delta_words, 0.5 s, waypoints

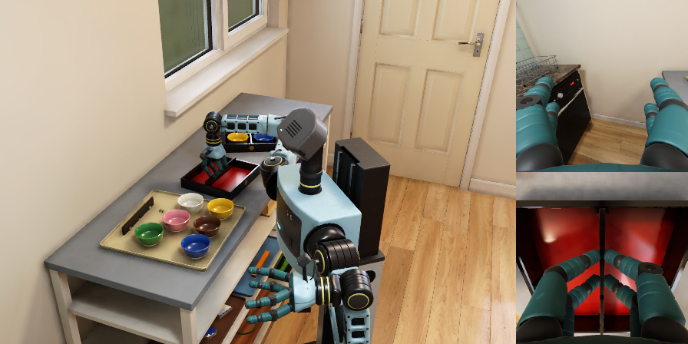R -168 1051 1861, 0 100 0, -89 0 45, 0, tips 19 -8 130, 19 9 131, -19 8 131, -19 -8 130. L -8 796 883, -100 7 2, 3 14 99, 112, tips 19 66 131, 19 -66 131, -19 -66 131, -19 66 131. Base. Camera 1928, 0 49 87, 100 0 0

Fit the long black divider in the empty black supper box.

R down 17 tipaway 0 open 1t500503499i500495498m500495498r500505498 L right 0 B500500500
